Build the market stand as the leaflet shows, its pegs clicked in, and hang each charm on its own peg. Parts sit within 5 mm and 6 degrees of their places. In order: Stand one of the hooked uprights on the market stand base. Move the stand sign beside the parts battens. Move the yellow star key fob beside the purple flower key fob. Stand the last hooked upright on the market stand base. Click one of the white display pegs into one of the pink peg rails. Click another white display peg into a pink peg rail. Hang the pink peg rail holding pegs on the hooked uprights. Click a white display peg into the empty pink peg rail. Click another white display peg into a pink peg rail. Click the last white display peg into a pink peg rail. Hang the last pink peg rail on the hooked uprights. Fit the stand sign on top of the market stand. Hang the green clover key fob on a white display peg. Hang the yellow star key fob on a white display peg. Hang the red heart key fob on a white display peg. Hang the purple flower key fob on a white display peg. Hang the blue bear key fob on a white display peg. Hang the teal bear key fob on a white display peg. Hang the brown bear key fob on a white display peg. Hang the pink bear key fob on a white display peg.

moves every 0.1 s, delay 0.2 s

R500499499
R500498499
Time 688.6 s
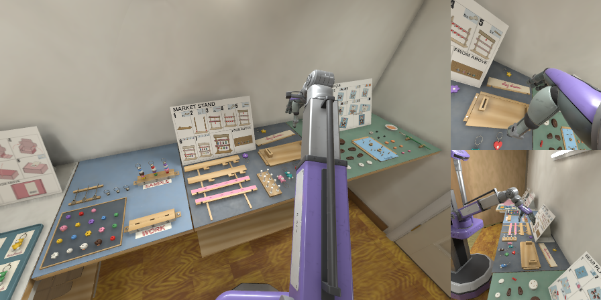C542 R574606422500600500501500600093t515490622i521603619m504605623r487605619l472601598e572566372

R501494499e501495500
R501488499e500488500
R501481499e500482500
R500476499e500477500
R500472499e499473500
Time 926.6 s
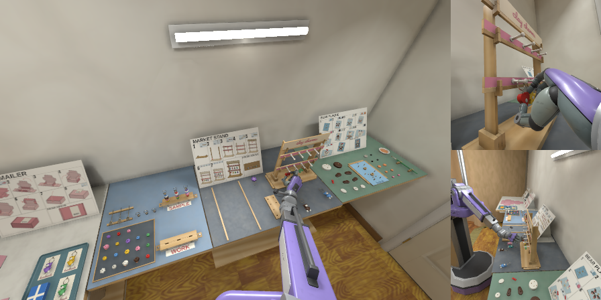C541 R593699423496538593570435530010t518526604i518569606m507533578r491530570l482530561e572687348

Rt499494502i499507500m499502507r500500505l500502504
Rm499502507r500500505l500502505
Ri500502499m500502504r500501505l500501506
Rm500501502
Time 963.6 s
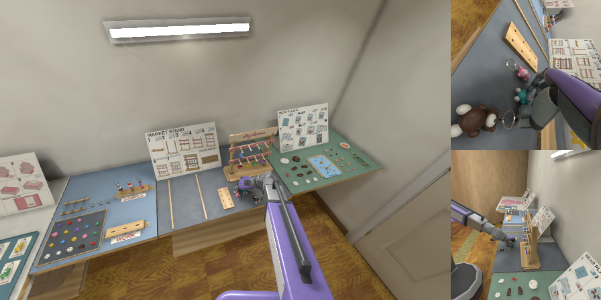C542 R524719404504591540401500510014t517524604i518571605m506536586r491532578l482532570e549662359

Ri500495499
Rt500502500i501495499
Rt500503500i501495499
Rt500503499i500495499
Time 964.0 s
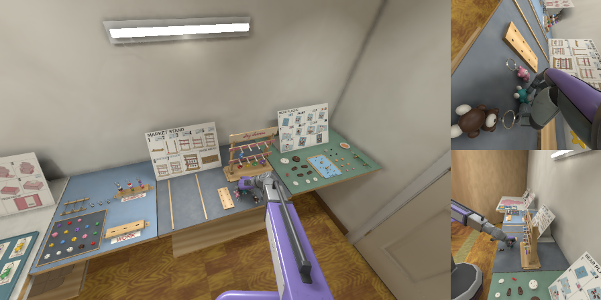C542 R524719404504591540401500510008t517527604i518566605m506536586r491532578l482532570e549662359

Rt500499500i500499500
Rt500502499i500498499m500499499r500499498l501500499
Rt501505498i501495497m500498496r500499496l501499496
Rt501506497l502499496
R501499499i501494497m500498496r500499496l502499496
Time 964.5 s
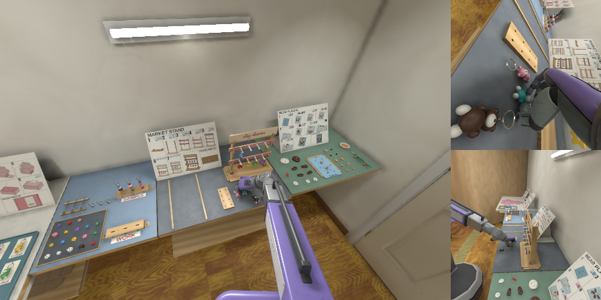C542 R524719404504591540401500510006t517528604i518563605m506536586r491532578l482532570e549662359

R501497499t500506498i501492497m500498496r500499496l502500496
R502493500499501501500m500499496r500499496l501499496
R503489501496505504500m500499496r500499496l501499496
R506485502492509507500m500499496r500499496l500499496
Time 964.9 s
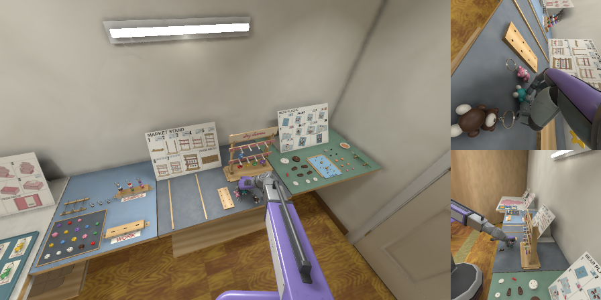C542 R524719404504591540401500510002t518531604i518563605m506534581r492530574l483531564e549662359

R508484503489513511500m500499496r500499496
R509484503486516514500m500499496r500499496
R510485504485518516500m501499496r500500496l500501499
R511486504484518516500m500500496r500500496
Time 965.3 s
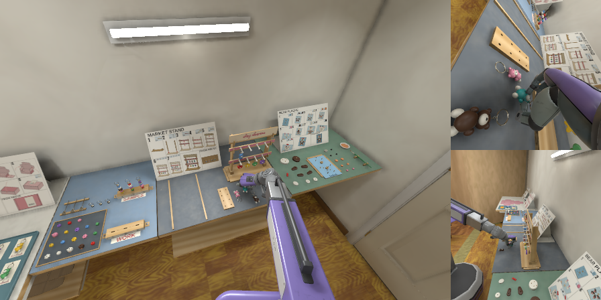C542 R526713405498596529403491524002t518531605i518562605m506532576r492529569l483530559e554657361

R511488504484518516500
R512488504483517517500m500501498r500500496l501501499
R511488504483517517500
R511489504482516517500
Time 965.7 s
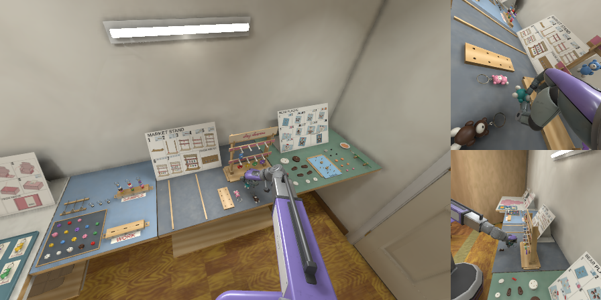C542 R529708406484598512414480546001t518531605i518562605m507532572r492529566l483531557e559656364

R511490504482516516500
R511490504482515516500
R510490503482515516500
R511491503481515517500
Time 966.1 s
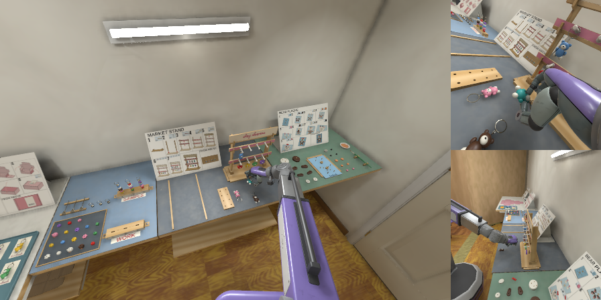C542 R533703407463593495432477569002t518531605i518562605m507533570r492529564l483531556e567656367

R511492503481514517500
R511493503481514517500
R510493503481513517500
R509493503480513517500
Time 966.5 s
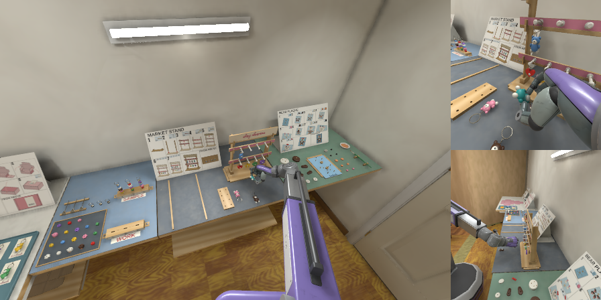C542 R536699408442579482452484586002t518531605i518562605m507533570r492529564l483531556e575658369

R510493503480512517500
R509494502480512517500
R509494502480511517500
R509495502479511517500
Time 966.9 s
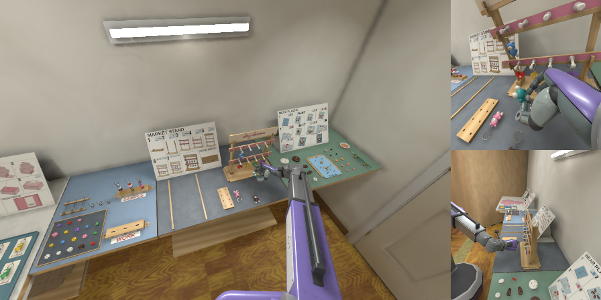C542 R539695410420555475472502596002t518531605i518562605m507533570r492529564l483531556e582662371

R509495503479510517500
R508495503479510518500
R508495502479509518500
R507495502479509518500
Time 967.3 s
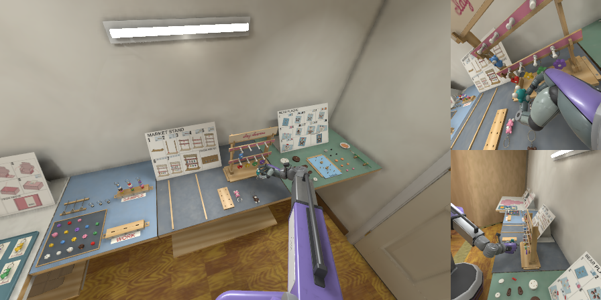C542 R542692411408531476482522596002t518531605i518562605m507533570r492529564l483531556e586665371

R507495502479508518500
R507495502478507518500
R507496502478507518500
R506496502478506518500
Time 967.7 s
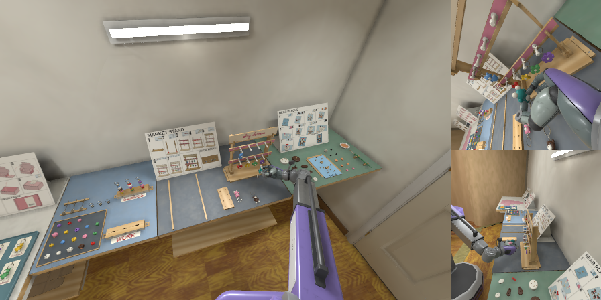C542 R544689412402501483485545588002t518531605i518562605m507533570r492529564l483531556e589670371

R506496502478506518500
R506495503478505518500
R505495503479505518500
R505495503479504518500
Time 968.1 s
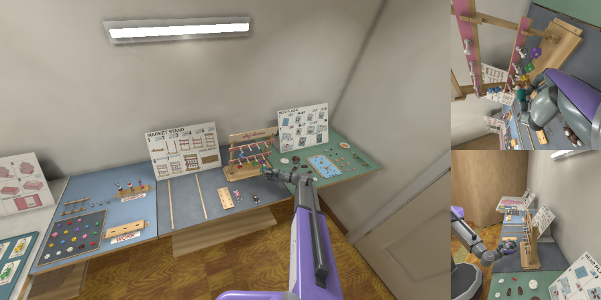C542 R547686414404474495478565573002t518531605i518562605m507533570r492529564l483531556e591674370

R505495502478503519500
R505495503478503519500
R504494503478502519500
R504494503479502519500
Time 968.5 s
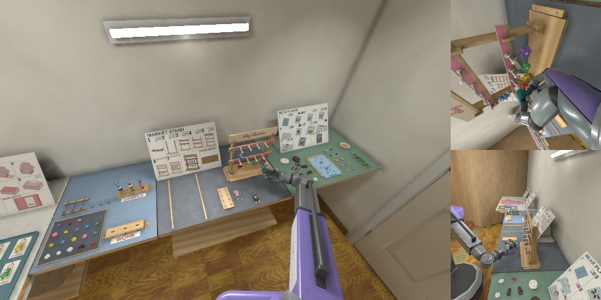C542 R549684416413452511464577553002t518531605i518562605m507533570r492529564l483531556e592677369

R504494504478501519500
R504494504478501519500t499505496m500500499
R503494505478500519500
R503494505479499520500
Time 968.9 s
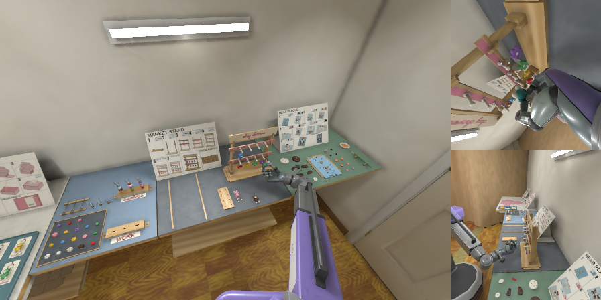C542 R551681418428438531445578531002t518531605i518562605m507533570r492529564l483531556e592679368

R503493505479499520500
R503493505479498520500
R503492506479498520500
R504492507479497520500
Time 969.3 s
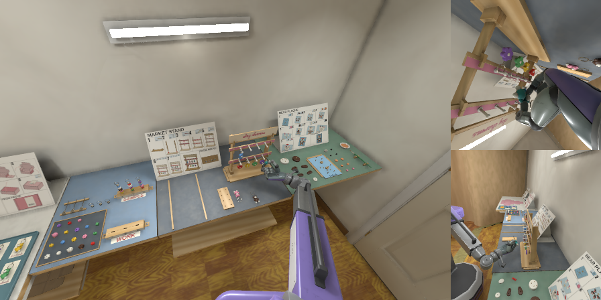C542 R553678422445433550426567508001t517531605i518563605m507533570r492529564l483531556e591680368

R504492507480497520500
R503492508480496520500
R502492509480496521500
R503491509480496521500
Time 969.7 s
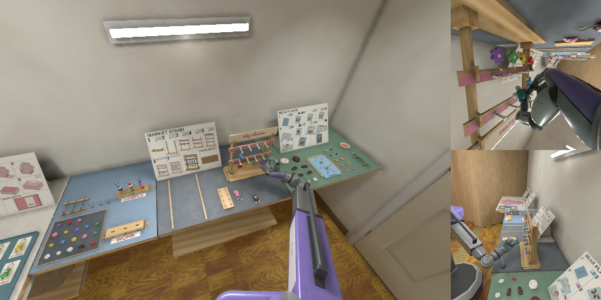C542 R555675425461437567411544489001t517531605i518563605m507533570r492529564l483531556e590680368

R503491509481495521500
R503491510482495520500
R502492510484495518500
R501494507487496515500
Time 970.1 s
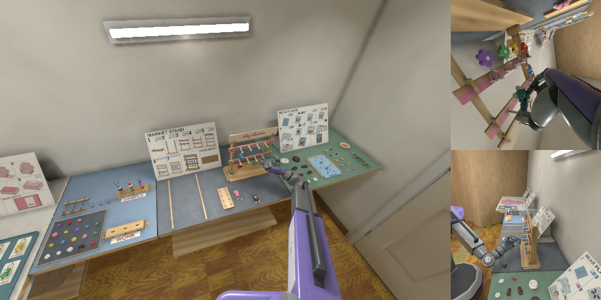C542 R556672429472448581404513476001t517531604i518563605m507533570r492529564l483531556e589680370

R501496504492497510500
R501498502496499506500
hold
hold
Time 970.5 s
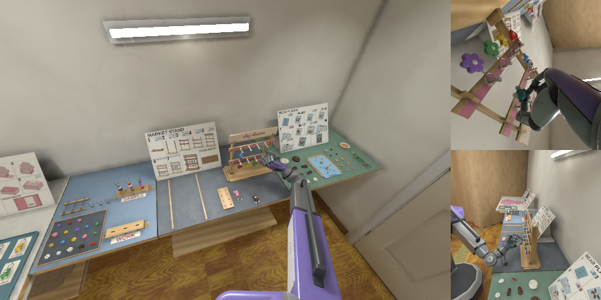C542 R557670433477459588406487470001t517531604i518563605m507533570r492529564l483531556e587679372

hold
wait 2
R499499501498499500500
R497498504497498500500
R496498508497498500500
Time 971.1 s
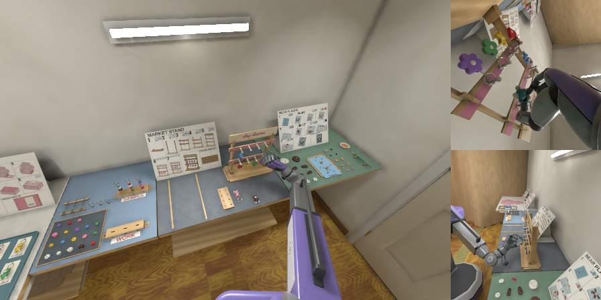C542 R557669434478459589406486470001t517531604i518563605m507533570r492529564l483531556e587679372

R496499512498499500500
R496501512
R496502510
R497503506
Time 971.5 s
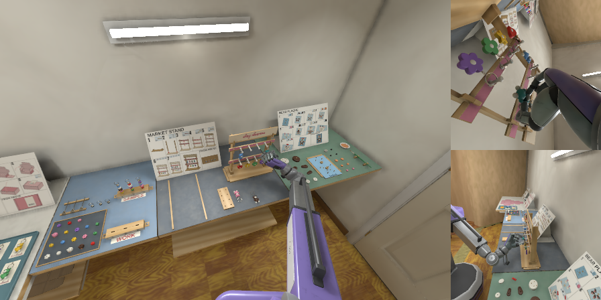C542 R556669437476463590406485469001t517531604i518563605m507533570r492529564l483531556e587678375

R499502504
Rt499505497i502492495
R500500500
hold
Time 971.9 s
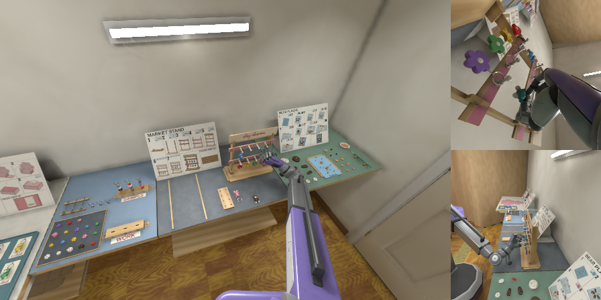C542 R554670440476463590406485469001t517531604i518563605m507533570r492529564l483531556e586679379

hold
hold
Rt500504498i501494497r500500499
Rt500501499i500498499
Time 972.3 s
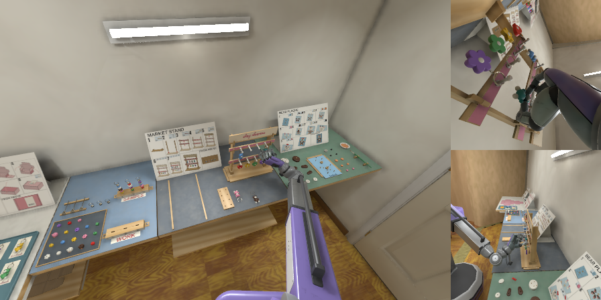C542 R554670440476463590406485469001t517531605i519563605m507533570r492529564l483531556e586679379

Rt500499500i500501500r499500500l499500500
Rr499500500l499500500
Rt500499500i500501500r500500499l501500500
Rt500498500r501500500l501500500
Rt500496501i500503500
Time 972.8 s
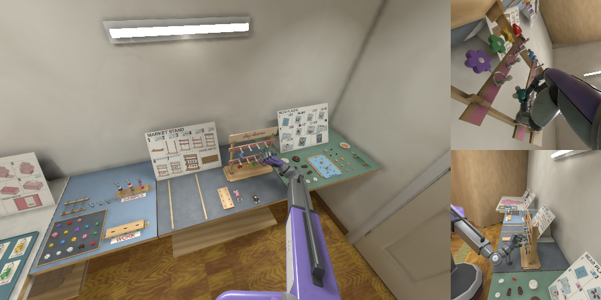C542 R554670440476463590406485469003t517530605i519564605m507533570r492529564l482531556e586679379

Rt500493501i499507500m500500505r500500503l500500502
Rt500493501i499508500m500501510r499501506l500500508
Rt500496499i499506500m499502511l499500511
Rm499503510l499500506
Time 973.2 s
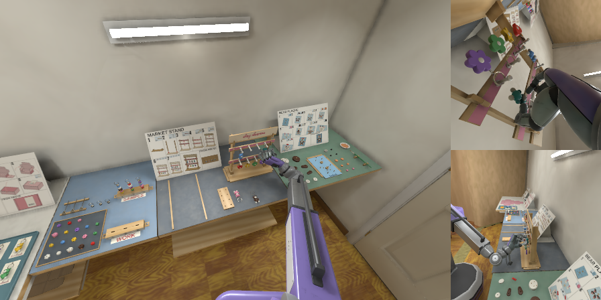C542 R554670440476463590406485469009t517526605i518568605m507533571r492529565l483531556e586679379

Rm499503507r500501503l500500505
Rm500502505r500501503l501500505
Rr500501503
R501500497r500501503
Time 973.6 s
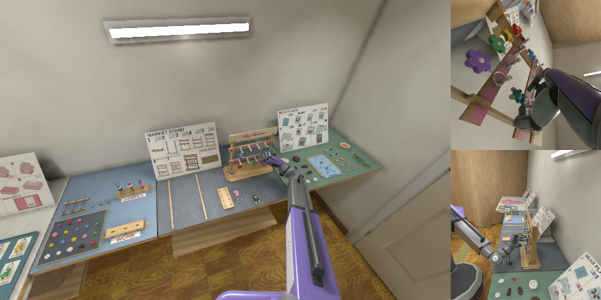C542 R554670440476463590406485469018t517522605i517574605m506535584r492530572l482531564e586679379

R502500493r500501503l500501502
R504500487
R506502478501498496500
R507504469503497492500l500501501
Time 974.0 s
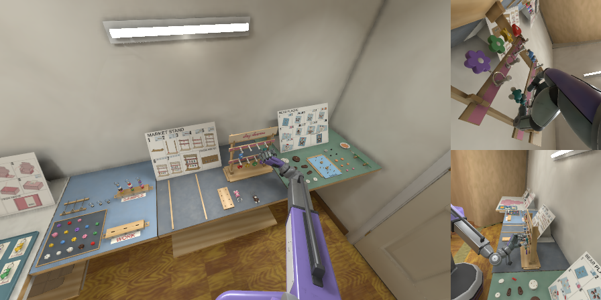C542 R555670440476463590406485469018t517522604i517574605m506536586r492531577l482531569e586679378

R507507465506494484500l500501501
R505509464508491476500
R504511466509487470500
R502511467508485467500
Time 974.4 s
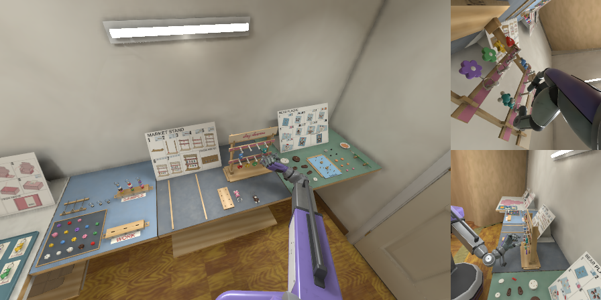C542 R557671429469462587406495465018t517522604i517574605m506536586r492532578l482532570e590677370

R501511471508484465500
R499510474508484465500
R498509477507482465500
R497508478506482466500
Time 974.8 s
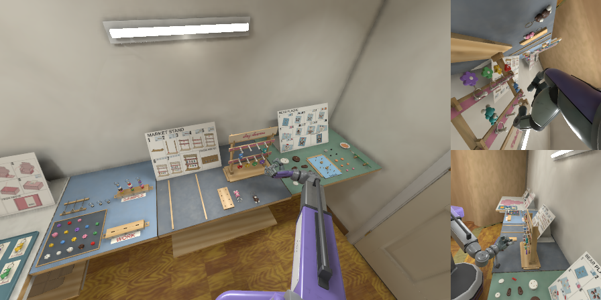C542 R556677415437475573425543450018t517522604i517574605m506536586r492532578l482532570e598664367

R496508480506481466500
R495508481506480466500
R494508484505479466500
R493508484505478467500
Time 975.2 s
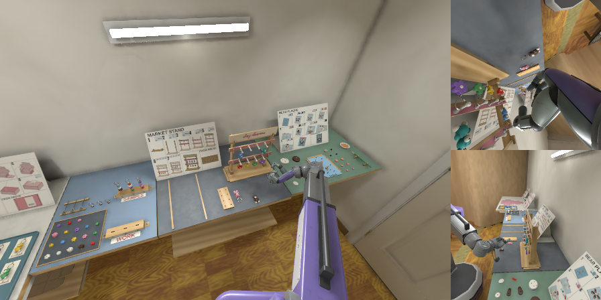C542 R555681407418498557458570443018t517522604i517574605m506536586r492532578l482532570e596653367

R492508486504477468500
R491508486504476469500
R491509487503475469500
R490510488502475470500
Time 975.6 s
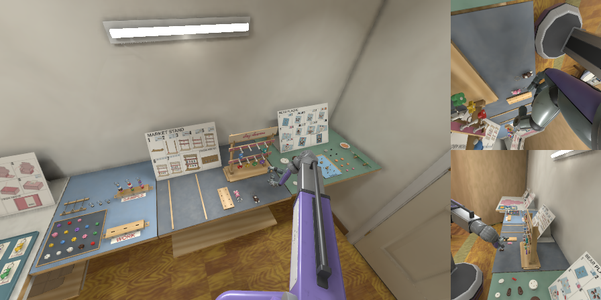C542 R552685400411532533509582443018t517522604i517574605m506536586r492532578l482532570e584640370

R490511489501474471500
R489512489501473472500
R488513489500472472500
R488514489499472472500
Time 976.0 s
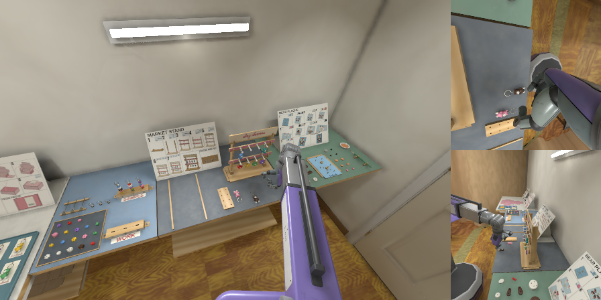C542 R549690394424565507557571457018t517522604i517574605m506536586r492532578l482532570e565634372

R488515489498471473500
R488516489496471474500
R488517489495471474500
R488518489494472475500
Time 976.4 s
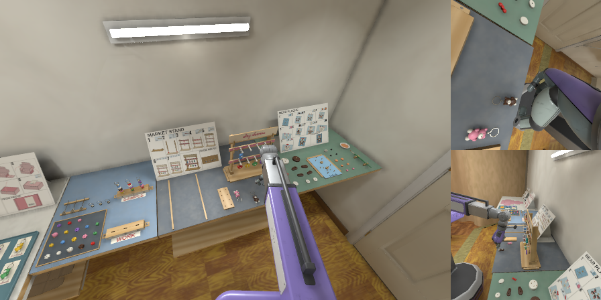C542 R546696389454587482589543485018t517522604i517574605m506536586r492532578l482532570e544636371

R489518490494474478500
R490516491494478481500
R493512493496484486500
R496508495497490491500
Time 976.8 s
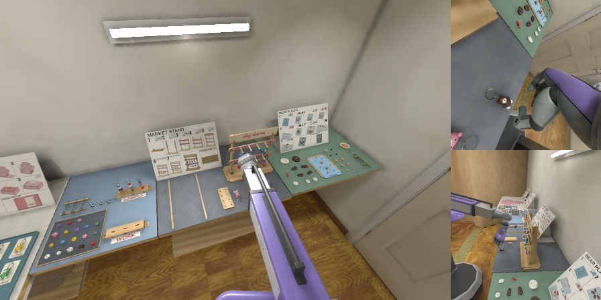C542 R543703385494594465597513519018t517522604i517574605m506536586r492532578l482532570e524645367

R499504497498495496500
hold
hold
hold
